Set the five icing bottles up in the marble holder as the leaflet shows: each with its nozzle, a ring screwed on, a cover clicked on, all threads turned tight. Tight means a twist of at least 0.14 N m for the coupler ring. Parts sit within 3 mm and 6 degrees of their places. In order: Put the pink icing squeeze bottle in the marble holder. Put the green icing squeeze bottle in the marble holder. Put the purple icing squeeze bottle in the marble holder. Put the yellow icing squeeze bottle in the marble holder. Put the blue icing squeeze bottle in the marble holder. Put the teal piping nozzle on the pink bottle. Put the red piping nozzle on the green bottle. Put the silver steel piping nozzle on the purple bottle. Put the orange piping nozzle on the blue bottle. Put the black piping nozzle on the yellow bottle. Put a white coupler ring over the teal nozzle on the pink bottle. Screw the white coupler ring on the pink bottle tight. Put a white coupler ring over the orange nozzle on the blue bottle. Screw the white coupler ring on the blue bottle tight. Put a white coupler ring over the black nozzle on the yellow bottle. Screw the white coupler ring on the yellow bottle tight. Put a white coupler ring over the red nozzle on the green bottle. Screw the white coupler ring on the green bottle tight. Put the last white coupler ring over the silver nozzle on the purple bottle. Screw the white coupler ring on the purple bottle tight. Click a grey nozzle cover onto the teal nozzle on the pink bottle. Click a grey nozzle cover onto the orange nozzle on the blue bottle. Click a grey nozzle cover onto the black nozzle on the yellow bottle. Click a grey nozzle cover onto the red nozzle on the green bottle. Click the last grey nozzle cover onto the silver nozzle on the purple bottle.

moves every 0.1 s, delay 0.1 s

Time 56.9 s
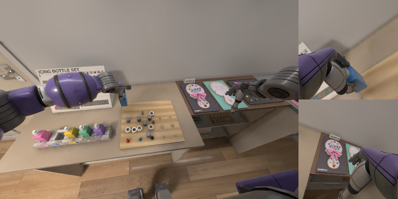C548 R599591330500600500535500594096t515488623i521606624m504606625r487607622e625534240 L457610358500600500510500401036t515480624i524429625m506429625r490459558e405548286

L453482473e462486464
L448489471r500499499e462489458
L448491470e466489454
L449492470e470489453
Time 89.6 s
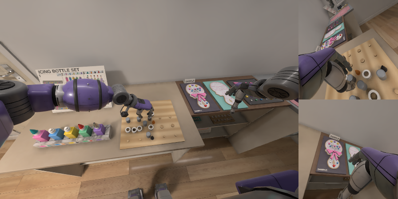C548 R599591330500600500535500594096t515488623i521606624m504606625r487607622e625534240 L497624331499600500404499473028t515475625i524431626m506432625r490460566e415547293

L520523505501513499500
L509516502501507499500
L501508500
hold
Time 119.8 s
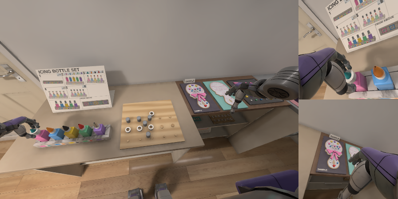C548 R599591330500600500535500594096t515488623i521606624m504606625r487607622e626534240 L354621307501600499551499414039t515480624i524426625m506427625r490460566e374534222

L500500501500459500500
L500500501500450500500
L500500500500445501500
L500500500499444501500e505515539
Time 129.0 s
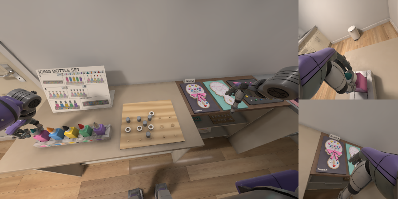C548 R599591330500600500535500594096t515488623i521606624m504606625r487607622e626534240 L353621307500600500583500556033t515478624i524430626m506429625r490460566e380547251

Lt500501500i500506500m500504500
Li500501500m500504501
Lm500505500
Lm500505500
Lt500494499i499505499m500502499
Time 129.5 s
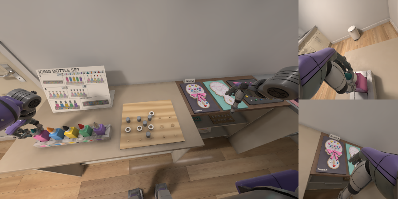C548 R599591330500600500535500594096t515488623i521606624m504606625r487607622e626534240 L353621307500600500583500556030t515479625i524433626m506434626r490460566e380547251

Lt501488498i499508498m500503498r500500498
Lt501483496i499510497m500505497r500500497
Lt501485497i499508498
L500500500500503500500t501489498i499506499m500504499r500500497
L500500500500513500500r500500497
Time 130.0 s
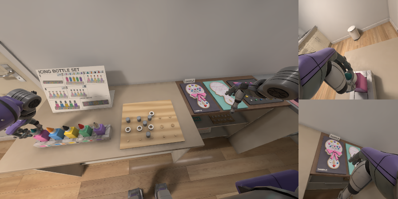C548 R599591330500600500535500594096t515488623i521606624m504606625r487607622e626534240 L354621307500600500583500556027t515477624i524435625m506435625r490460564e380547251

L499500500500525500500i499507498
L499500500500540500500r500500497
L500500500500549499500
L500500500500553499500t501488497m500505498r500499497
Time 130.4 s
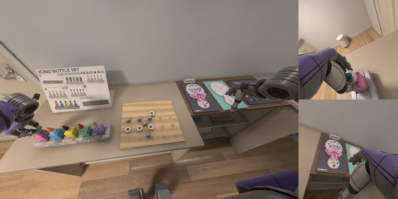C548 R599591330500600500535500594096t515488623i521606624m504606625r487607622e625534240 L353621307499600500597501524027t515477624i524434626m506435625r490460560e377545243

L500500500501555500500t501487497i499508498r500499497
L501500499501555500500t501485497i499509498m500506498
L501500499500551499500r500499498
L500500499500543499500
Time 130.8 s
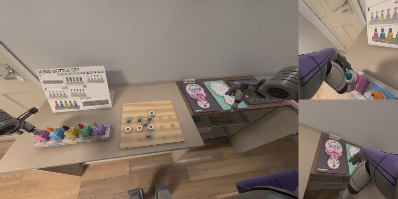C548 R599591330500600500535500594096t515488623i521606624m504606625r487607622e626534240 L353621307500600500586500450027t516476624i524434626m506435625r490459557e374538228

L500501500501536499500r500498499
L500501500501532499500i498510497
L499501499500529499500
L499501499500525500500
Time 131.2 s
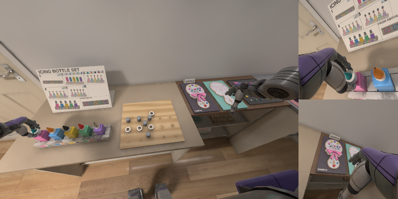C548 R599591330500600500535500594096t515488623i521606624m504606625r487607622e626534240 L354621307500600500547500412026t516476624i524434626m506435625r490457555e374534222

L499501499500523500500
L499501499500523500500
L499501500500524500500
L500501500500526500500
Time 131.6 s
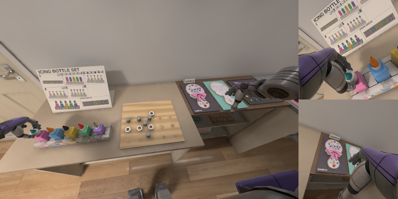C548 R599591330500600500535500594096t515488623i521606624m504606625r487607622e626534240 L353621307500600500514500401026t516476625i524434626m506435625r490456555e374535223

L500500500500530500500
L501500500500532500500
L500501500500538500500
L500501500500547500500
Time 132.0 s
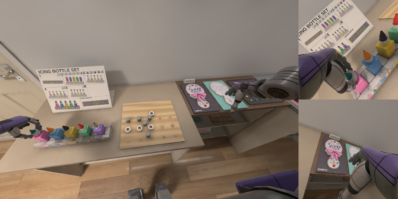C548 R599591330500600500535500594096t515488623i521606624m504606625r487607622e626534240 L353621307500600500474500403026t516476625i524434626m506435625r490456555e374538228

L500501500500547500500t499486497
L500501500499542500500
L500500500499529501500
L500500500499514501500
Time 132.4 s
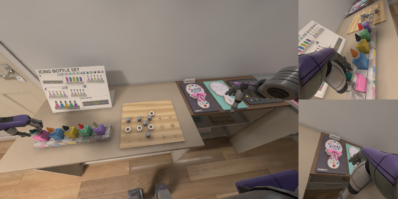C548 R599591330500600500535500594096t515488623i521606624m504606625r487607622e626534240 L353622307501600501422501437026t515476625i524434626m506435625r490456555e379549246

Lt500488497i499508498m500505498
Lt500490498i499507499m500503499
hold
Lt500494499i499504499m500502499
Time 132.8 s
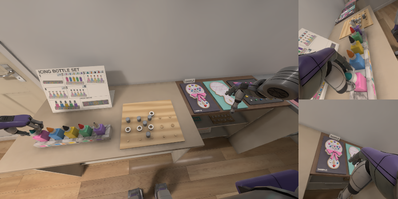C548 R599591330500600500535500594096t515488623i521606624m504606625r487607622e626534240 L353621307500600500415500447027t515477624i524434626m506435625r490456555e381550252

L500501500500498500500t500499500i500501499m500501500
L499501500500494500500t500501500i500499499m500499500e495494490
L499500499500487500500t500502500i500499500m500499500
L499500499500476500500t500502500i500498500m500498500
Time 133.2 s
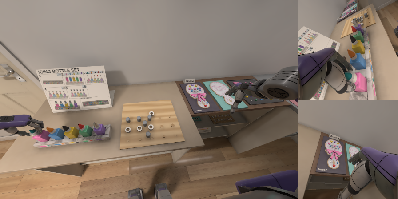C548 R599591330500600500535500594096t515488623i521606624m504606625r487607622e626534240 L353621307500600500418500443030t514478625i524433626m506433626r490456555e380549250

L499500499500460500500t500503500i500497500m500498500
L500500499500452500500t500504500i500493500m500493500r500502503
L500499499501454500500t501501500i499493500m500493500r500503506
L501499500501459500500m500494499r500502507
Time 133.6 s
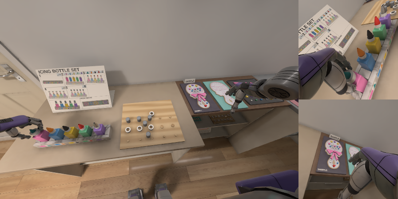C548 R599591330500600500535500594096t515488623i521606624m504606625r487607622e626534240 L353622307500600499460499408038t514481625i524428626m506428626r490458557e375542233

L500500500501464500500i500499500m500499500r500502506
L501499501501471500500m500501500r500501505
L501499501501476500500
L501500500501477500500i500501500
